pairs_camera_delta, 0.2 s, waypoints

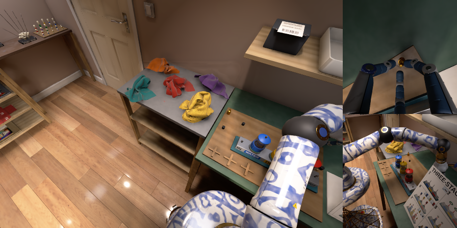R 700 123 694, 9 52 85, -12 86 -50, 22, tips 0 -19 146, 17 9 146, -16 9 146. Base. Camera 682, 0 -63 -78

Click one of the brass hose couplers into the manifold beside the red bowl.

position x=+0 y=+7 z=+8 rotation rx=-5.5 ry=-3.1 rz=+2.5 grip=+1 thumb thumb_x=+0 thumb_y=+0 thumb_z=+0 index index_x=+0 index_y=+0 index_z=+0 middle middle_x=+0 middle_y=+0 middle_z=+0 | base forward=+0 left=+0 turn_left=+0.0
